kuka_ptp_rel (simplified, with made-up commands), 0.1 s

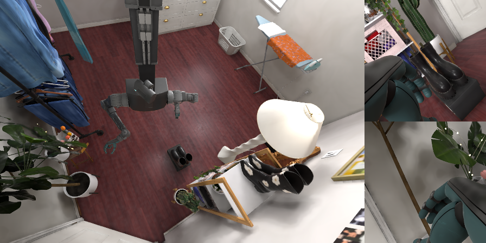R joints -33 28 -15 128 -68 -83 152, 374 -392 692, 86 -31 -40, -21 -94 29, 33, tips 15 23 124, 23 71 125, 6 71 125, -10 40 66. L joints -26 52 -95 77 -87 -90 155, -59 352 402, 38 0 -93, -93 0 -38, 32, tips 15 -23 124, 24 -71 125, 6 -71 126, -10 -40 66. Torso joints 155. Base. Camera 782 -45 2167, -39 23 -89, 19 97 17

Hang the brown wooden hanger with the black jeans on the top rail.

R: PTP_REL {A1 -0.13, A2 0.10, A3 0.14, A4 0.06, A5 0.07, A6 0.04, A7 0.05}
R: GRIP(32.9)
L: PTP_REL {A1 -0.02, A2 -0.12, A3 -0.01, A4 -0.04, A5 -0.01, A6 -0.01, A7 -0.06}
L: GRIP(32.4)
SET_base({forward -7.9, left -3.9, turn_left -3.70})
